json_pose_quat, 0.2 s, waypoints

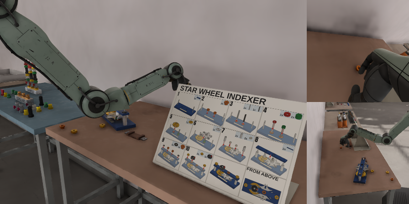R 767 -61 61, -1 1 -100, 81 -58 -1, 21, tips 23 28 129, 22 84 131, 8 53 89, -13 49 79. Base. Camera 107 -821 442, 47 84 -27, 87 -49 -1
{"arm": {"position": [0.767, -0.061, 0.061], "rotation": [0.005, -0.889, -0.457, 0.004], "gripper": 0.021, "thumb": [0.023, 0.028, 0.129], "index": [0.022, 0.084, 0.131], "middle": [0.008, 0.053, 0.089], "ring": [-0.013, 0.049, 0.079]}, "base": [0.000, 0.000, 0.000]}

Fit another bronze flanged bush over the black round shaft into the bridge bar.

{"arm": {"position": [0.798, -0.094, 0.050], "rotation": [0.000, -0.917, -0.400, 0.001], "thumb": [0.022, 0.029, 0.129], "ring": [-0.013, 0.049, 0.080]}}
